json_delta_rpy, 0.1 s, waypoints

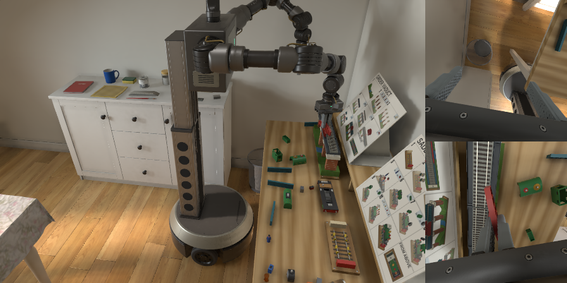R 586 -117 994, 0 0 -100, -94 -33 0, 7. L 482 440 1059, 0 0 -100, 0 -100 0, 110. Base. Camera 327 -1422 1716, -17 82 -54, 98 19 -3

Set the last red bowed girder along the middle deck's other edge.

{"right": {"position": {"x": 35.6, "y": 35.9, "z": 0.6}, "rotation": {"roll": 0.1, "pitch": -0.4, "yaw": -11.6}, "grip": 0.00}, "left": {"position": {"x": 0.7, "y": -1.1, "z": 0.5}}, "base": {"forward": 0.0, "left": 0.0, "turn_left": -0.1}}
